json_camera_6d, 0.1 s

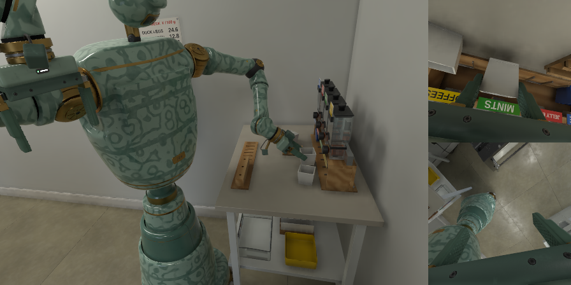R -274 -22 449, 10 89 45, -61 41 -68, 110. L 368 46 1041, 83 54 11, 18 -45 87, 57. Base. Camera 610, -10 -89 -45
{"right": {"position": [-0.274, -0.022, 0.449], "rotation": [0.789, 0.207, -0.578, -0.606, 0.413, -0.679], "gripper": 0.110}, "left": {"position": [0.368, 0.046, 1.041], "rotation": [-0.523, 0.709, 0.473, 0.176, -0.453, 0.874], "gripper": 0.057}, "base": [0.000, 0.000, 0.000]}

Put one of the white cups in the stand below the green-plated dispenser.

{"right": {"position": [-0.273, -0.022, 0.449], "rotation": [0.789, 0.207, -0.578, -0.606, 0.413, -0.680], "gripper": 0.110}, "left": {"position": [0.409, 0.042, 1.050], "rotation": [-0.516, 0.692, 0.505, 0.232, -0.455, 0.860], "gripper": 0.052}, "base": [0.000, 0.000, 0.000]}
